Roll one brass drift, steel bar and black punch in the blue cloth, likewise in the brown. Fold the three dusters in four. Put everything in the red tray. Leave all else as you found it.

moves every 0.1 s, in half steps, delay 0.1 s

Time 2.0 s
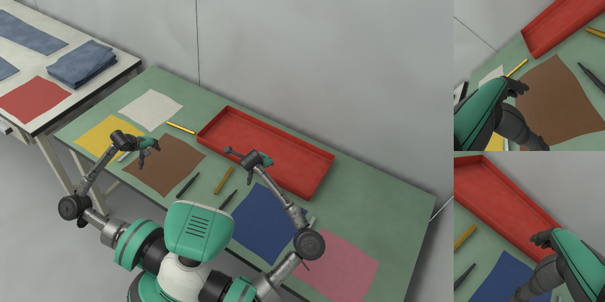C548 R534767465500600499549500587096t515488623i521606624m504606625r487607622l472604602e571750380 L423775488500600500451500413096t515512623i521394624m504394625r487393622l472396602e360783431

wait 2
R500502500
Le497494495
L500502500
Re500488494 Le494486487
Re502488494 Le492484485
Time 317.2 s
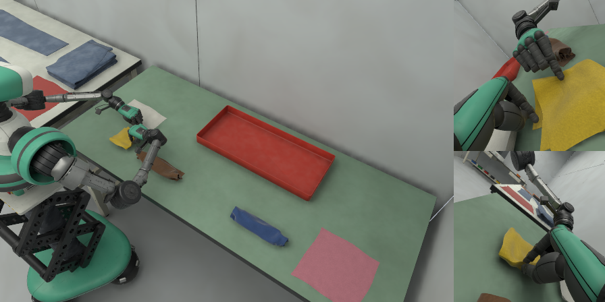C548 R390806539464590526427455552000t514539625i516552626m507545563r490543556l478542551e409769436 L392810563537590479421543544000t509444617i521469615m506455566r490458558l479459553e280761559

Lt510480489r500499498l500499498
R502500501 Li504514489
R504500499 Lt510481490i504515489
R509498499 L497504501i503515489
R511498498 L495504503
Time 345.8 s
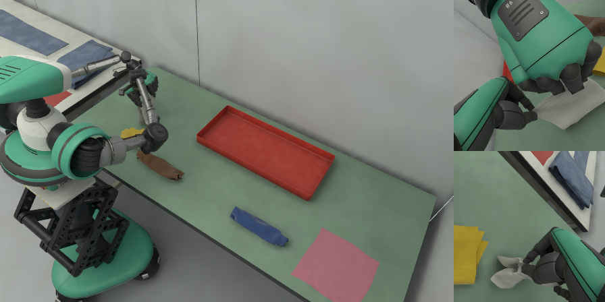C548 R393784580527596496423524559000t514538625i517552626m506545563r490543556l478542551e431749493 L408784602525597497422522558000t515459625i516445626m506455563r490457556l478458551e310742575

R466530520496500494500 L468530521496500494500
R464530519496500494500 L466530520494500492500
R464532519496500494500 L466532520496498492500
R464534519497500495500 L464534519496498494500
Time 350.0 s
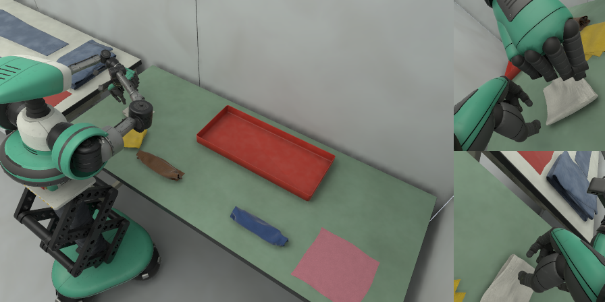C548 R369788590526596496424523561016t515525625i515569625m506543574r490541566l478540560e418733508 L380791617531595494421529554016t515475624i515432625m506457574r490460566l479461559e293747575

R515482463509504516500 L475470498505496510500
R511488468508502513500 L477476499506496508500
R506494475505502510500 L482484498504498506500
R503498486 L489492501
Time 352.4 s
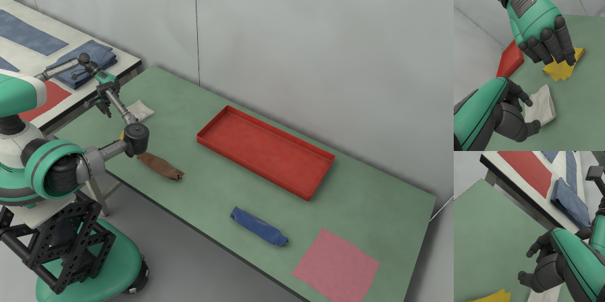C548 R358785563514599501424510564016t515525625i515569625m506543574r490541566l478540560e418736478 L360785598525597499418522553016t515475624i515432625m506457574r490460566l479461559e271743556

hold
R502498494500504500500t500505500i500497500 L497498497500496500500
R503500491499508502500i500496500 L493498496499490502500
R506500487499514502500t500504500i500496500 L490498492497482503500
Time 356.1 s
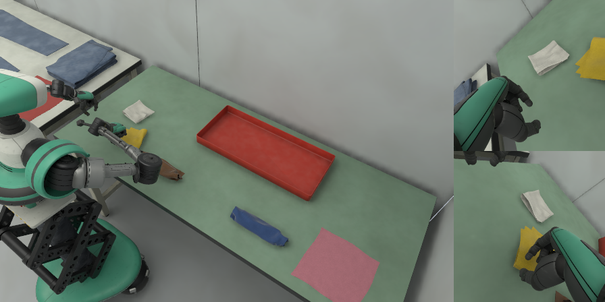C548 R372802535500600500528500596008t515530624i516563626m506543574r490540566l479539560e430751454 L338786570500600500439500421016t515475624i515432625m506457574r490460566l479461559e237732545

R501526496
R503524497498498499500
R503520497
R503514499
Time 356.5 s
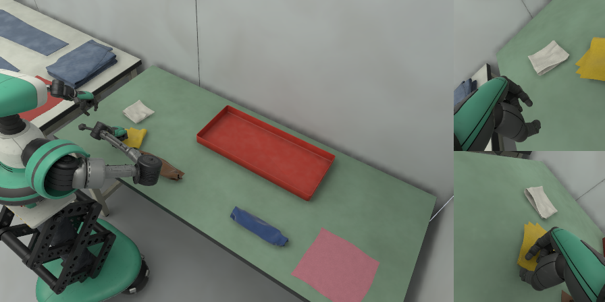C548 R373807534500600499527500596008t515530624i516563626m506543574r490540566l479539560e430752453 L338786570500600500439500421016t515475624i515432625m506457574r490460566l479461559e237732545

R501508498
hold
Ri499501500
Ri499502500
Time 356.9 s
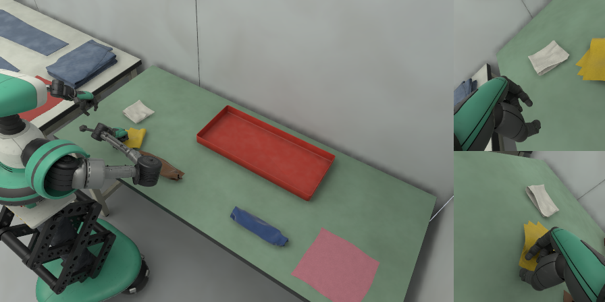C548 R373809534500600500526500596008t515530624i515562625m506543574r490540566l479539560e430752453 L338786570500600500439500421016t515475624i515432625m506457574r490460566l479461559e237732545

Rt500503500i500498500
Rt500505500i500496500
hold
Rt500504500i500495500
Rt500504500i500496500
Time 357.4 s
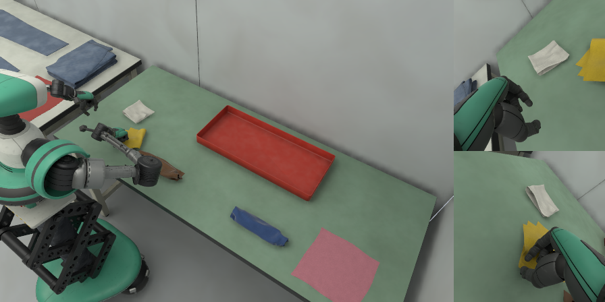C548 R373809534500600500526500596001t515535624i516559625m506543574r490540566l479539560e430752453 L338786570500600500439500421016t515475624i515432625m506457574r490460566l479461559e237732545

Rt500504500i500495500
Rt500504500i500495500
Rt500504500i500495500
Rt500504500i501495499
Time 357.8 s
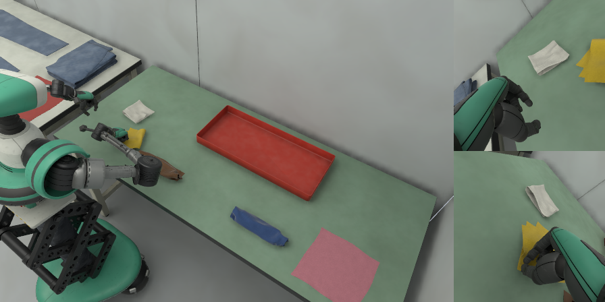C548 R373809534500600500526500596000t515539624i516553626m506543574r490540566l479539560e430752453 L338786570500600500439500421016t515475624i515432625m506457574r490460566l479461559e237732545

Rt500505500i501494498
Rt500506500
hold
Rt501506498i501494498
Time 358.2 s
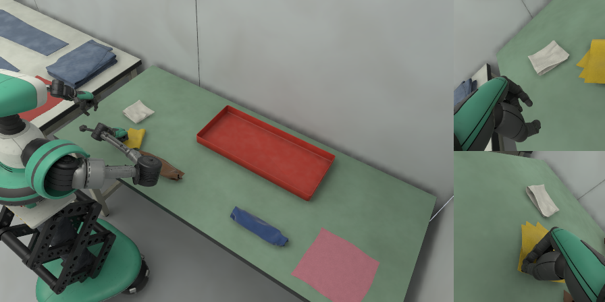C548 R373808534500600499526501596000t514540626i517550625m506543574r490540566l479539560e430752453 L338786570500600500439500421016t515475624i515432625m506457574r490460566l479461559e237732545

Rt502513495i502487495m500500498r500500498l500500498
Rt503521493i504481492m500500497r500500497
Rt503523492i504480491m500500497l501500497
Rm500500497r500500497
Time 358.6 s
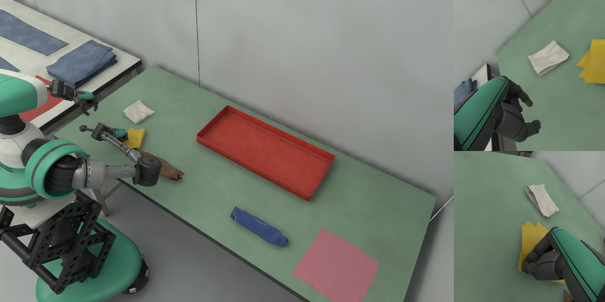C548 R373809534500600499526501596000t513541626i517549625m506544572r491540564l479540558e430752453 L338786570500600500439500421016t515475624i515432625m506457574r490460566l479461559e237732545

Rm500500497r500500497l501501498
Rm500500497l500500498
Rm500500497r499500497l500500498
Rm500500497l500500498
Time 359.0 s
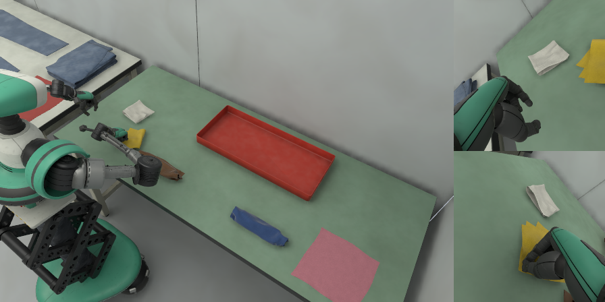C548 R373809534500600499526501596000t513541626i517549625m506544568r491540560l479540555e430752453 L338786570500600500439500421016t515475624i515432625m506457574r490460566l479461559e237732545

Rm500500497r500501497l500501498
Rm500500497l500501498
Rm500501498l500501498
Rm500501498r499501499
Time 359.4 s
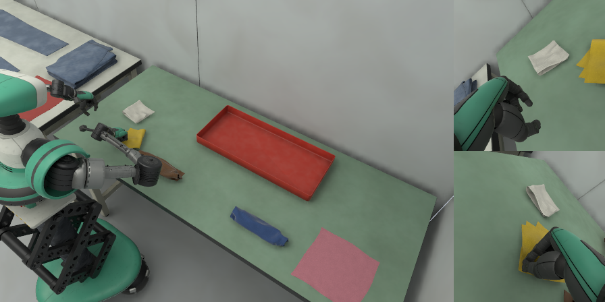C548 R373809534500600499526501596000t513541626i517549625m506544564r490541557l478541552e430752453 L338786570500600500439500421016t515475624i515432625m506457574r490460566l479461559e237732545

Rl500501499
Rr500501499
Rr500502499
hold
Ri504481491
R501502498500498500500t503513495i502489495m500500502r500499502l500499501
R501498498500496500500t502496499i499506500m500499507r500499504l501499503
R502494501500492500500t502485500i498517501m500500508r500497507l501498507
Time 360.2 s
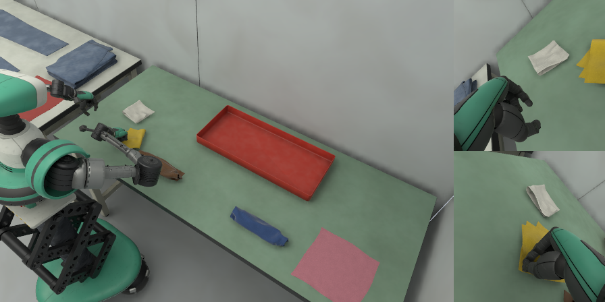C548 R373809534500600499526501597000t513542625i517551625m506544564r490542557l478541552e430752453 L338786570500600500439500421016t515475624i515432625m506457574r490460566l479461559e237732545

R500488500500490500500t501483499i498518500m500500506r500498507l501498506
R500484500500486500500t501488500i499513500m500501503r500499505
R500482500500482500500i500505500m500500502l500500502
R500484500500476500500t500499500i500501500m500500502r500500502
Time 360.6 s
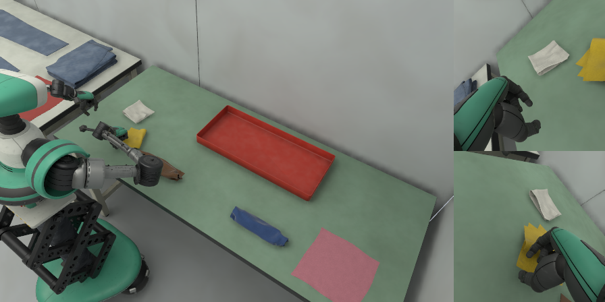C548 R373806534500600499518501598016t515526625i515568625m506545572r490540565l479539558e432751452 L338786570500600500439500421016t515475624i515432625m506457574r490460566l479461559e237732545

R500488500502470501500r500500501l500500501
R501490498502464501500m500499501
R501490496500462500500m500499501e517472487
R502490494500462500500e516468489
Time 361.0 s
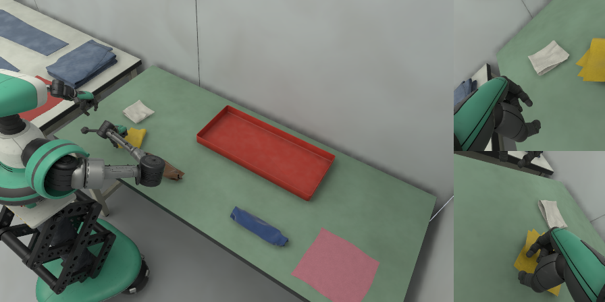C548 R373804534500600500496500600016t515525625i515569625m507544574r490540566l479539559e434747449 L338786570500600500439500421016t515475624i515432625m506457574r490460566l479461559e237732545

R504492495500462500500
R504494495500462500500
R504494495498462499500
R504496495497462501500
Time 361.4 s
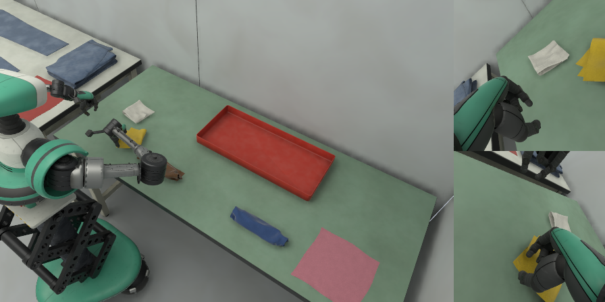C548 R374803533501600500469501595016t515525625i515569625m507543574r490540566l479539559e437742447 L338786570500600500439500421016t515475624i515432625m506457574r490460566l479461559e237732545

R504496495499462502500
R506498496500462500500
R505498497500462500500
R503500497500462500500
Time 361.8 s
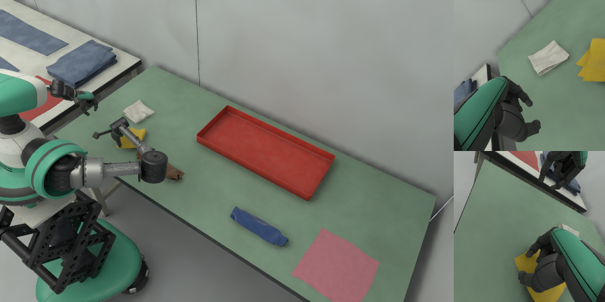C548 R375802532501600499445501584016t515525625i515569625m507543574r490540566l479539559e439738446 L338786570500600500439500421016t515475624i515432625m506457574r490460566l479461559e237732545

R503500497500462500500
R505502497500462500500
R505500497500462500500e498494512
R505502497500460500500
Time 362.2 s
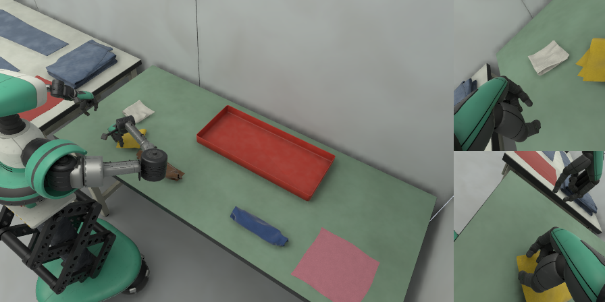C548 R375802532501600499425501566016t515525625i515569625m507543574r490540566l479539559e439736447 L338786570500600500439500421016t515475624i515432625m506457574r490460566l479461559e237732545

R505504497500460500500
R503504497500462500500
R503504497500466500500
R504504499500470500500
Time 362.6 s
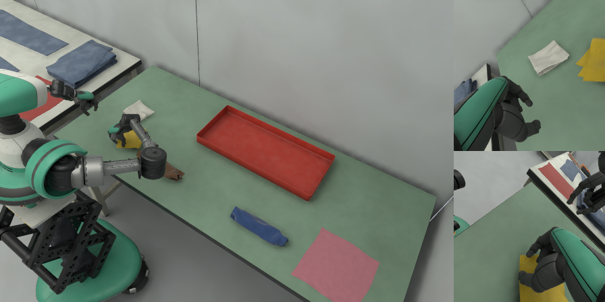C548 R376803531501600500410501544016t515525625i515569625m507543574r490540566l479539559e438737450 L338786570500600500439500421016t515475624i515432625m506457574r490460566l479461559e237732545

R504504499500474500500
R503504499500480500500
R501502498500486500500
hold
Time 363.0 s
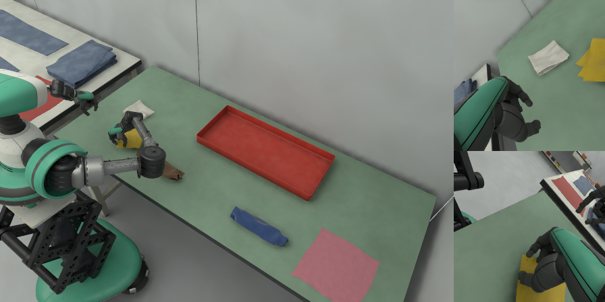C548 R377804531500600500404501528016t515525625i515569625m507543574r490540566l479539559e436739453 L338786570500600500439500421016t515475624i515432625m506457574r490460566l479461559e237732545

hold
hold
R502500501500498500500t500503500i500498500
R501500503500496500500t501508498i501493498m500500499r500500499l500500499
R503502505500492500500t500503499i500498499m499500500r500501500l501500500
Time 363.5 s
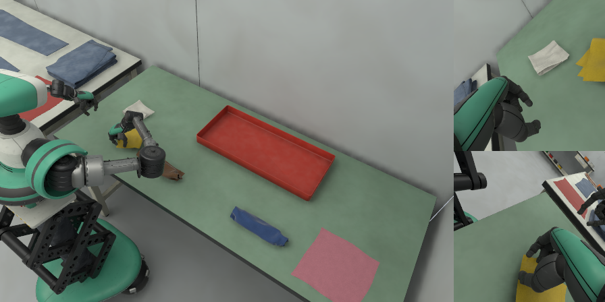C548 R377804531501600500403501526015t515526625i515568625m507543574r490540566l479539559e436739453 L338786570500600500439500421016t515475624i515432625m506457574r490460566l479461559e237732545

R503504505500490500500t500499500i499500500r500500501
R503508503500488500500i499502501m500500501r500500501l500500501
R503510503500490500500
R503512505500490500500
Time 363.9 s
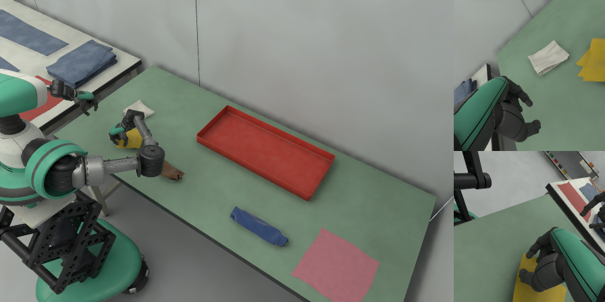C548 R378805532501600500402501520011t515528624i515566625m506543574r490540566l479539560e435740455 L338786570500600500439500421016t515475624i515432625m506457574r490460566l479461559e237732545

R503514505500490500500
R501518503500490500500e492502512
R503518503501494498500
R501510503501496498500
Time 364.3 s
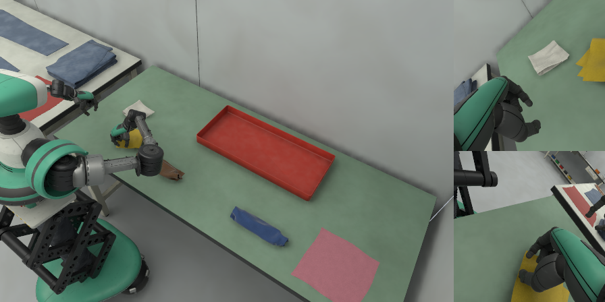C548 R378808532500600500401500513012t515528624i515566625m506543574r490540566l479539560e433741457 L338786570500600500439500421016t515475624i515432625m506457574r490460566l479461559e237732545

hold
hold
hold
Rt499505500i500496500
hold
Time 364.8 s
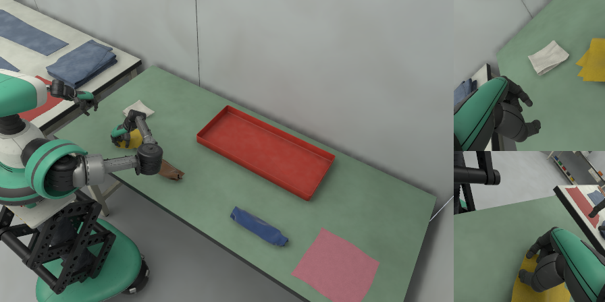C548 R378809533501600500401501511012t515528624i515566625m506543574r490540566l479539560e433741458 L338786570500600500439500421016t515475624i515432625m506457574r490460566l479461559e237732545

Rt500504500i500496500
Rt500504500i500496500
Rt500504500i500496500
Rt500505500i500495500
Rt500506500i501494500
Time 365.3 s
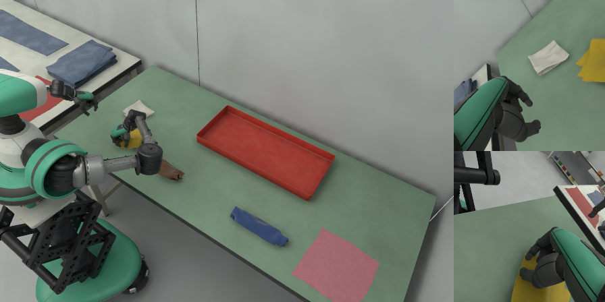C548 R378809533501600500401501511006t515532625i515562626m506543574r490540566l479539560e433741458 L338786570500600500439500421016t515475624i515432625m506457574r490460566l479461559e237732545

Rt500507499i501493499
Rt500508499i500497499
Rt500506500
Ri500501500
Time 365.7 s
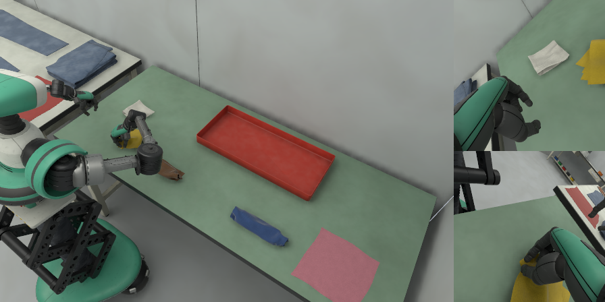C548 R378809533501600500401501511000t514538625i516558625m506543575r490540566l479539560e433741458 L338786570500600500439500421016t515475624i515432625m506457574r490460566l479461559e237732545

Rt501506500
Rt501507499
Ri500499500
Rt501507497i501492498m500500499r500500499l500500499
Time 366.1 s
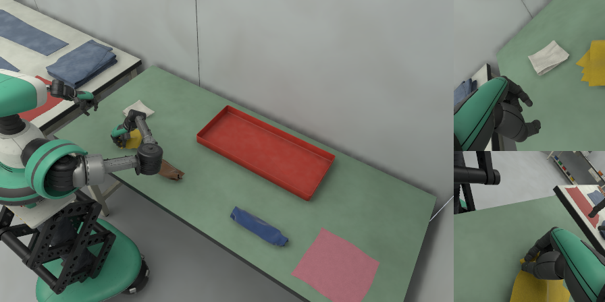C548 R378809533501600500401501511000t515543625i516559626m506543575r490540566l479539560e433741458 L338786570500600500439500421016t515475624i515432625m506457574r490460566l479461559e237732545

Rt501513494i502486495m500500497r500500497l501500497
Rt501517492i503482493
Rm500500497r500500497l501500497
Rm500500497r500500497
Rt501516493m500500497r500500497l500500498
